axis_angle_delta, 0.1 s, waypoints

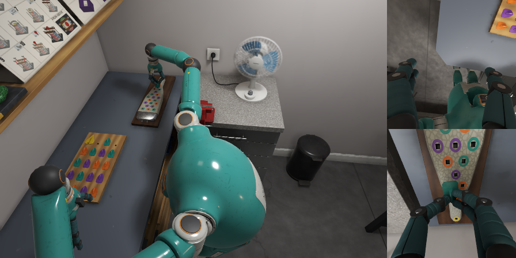R 269 -769 110, -2 -10 -99, 98 -17 0, 1, tips 0 -9 146, 12 9 147, -12 9 147. L 400 189 282, 0 0 -100, 0 -100 0, 126, tips 0 75 145, 12 -74 147, -12 -74 147. Base. Camera 53 495 1002, 0 -69 -73, -100 2 -2

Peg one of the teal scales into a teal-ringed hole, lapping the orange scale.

right position: -0.7 -1.5 -0.9; rotation: -0.98 0.17 0.09 0.3; gripper: 0.0; thumb: 0.0 0.5 -0.2; index: 0.0 -0.4 -0.2; middle: 0.0 -0.4 -0.2
left position: 0.0 0.0 0.1; rotation: 0.51 0.62 0.59 0.1
base: 0.0 0.0 0.0
